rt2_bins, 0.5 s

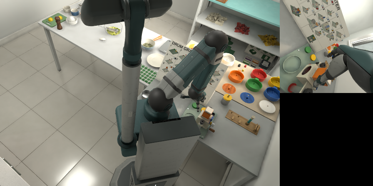R 213 -371 1069, -23 -26 -94, 74 -68 1, 64, tips 15 -7 125, 15 101 125, 6 43 74. Base. Camera -472 267 2150, 60 -19 -78, -21 -98 7

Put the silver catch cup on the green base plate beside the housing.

0 196 201 91 145 111 161 84 128 128 128 128 128 128 128 128 128 128 128 128
